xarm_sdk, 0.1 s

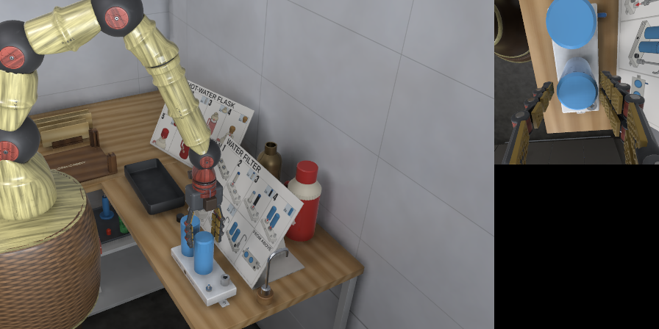R 476 -97 150, 0 0 -100, 99 11 0, 68. Camera 85 -1185 1156, 36 76 -55, 92 -39 5
arm.set_servo_cartesian([476.2, -97.3, 150.4, -179.8, 0.0, 96.1])
arm.set_gripper_position(436)

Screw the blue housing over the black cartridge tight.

arm.set_servo_cartesian([476.1, -97.3, 150.9, -179.7, 0.0, 124.1])
